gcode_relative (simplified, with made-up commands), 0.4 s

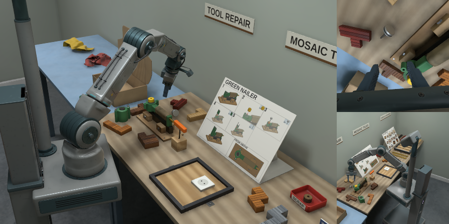R 514 434 150, -12 25 -96, -54 -83 -15, 56. Base. Camera -5 -1241 980, 26 84 -48, 95 -30 0

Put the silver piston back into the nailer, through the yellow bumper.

G91 G1 X23.1 Y-0.7 Z-13.0 A3.7 B4.4 C-14.8 S59.0
